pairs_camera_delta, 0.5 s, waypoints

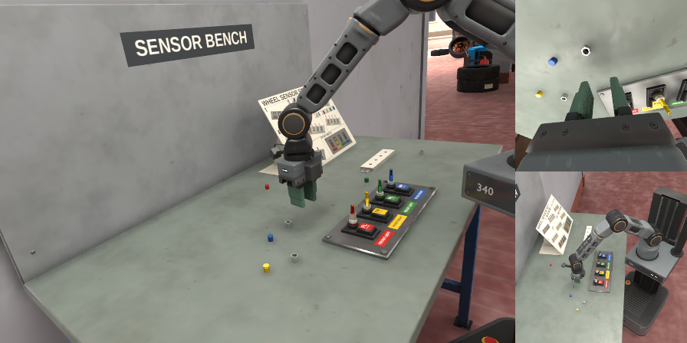R 109 62 810, 14 93 34, 74 -33 59, 30. Base. Camera 435, -13 -93 -34

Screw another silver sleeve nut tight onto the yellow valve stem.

position x=-34 y=+27 z=+27 rotation rx=-4.5 ry=-31.7 rz=-11.6 | base forward=+0 left=+0 turn_left=+0.0
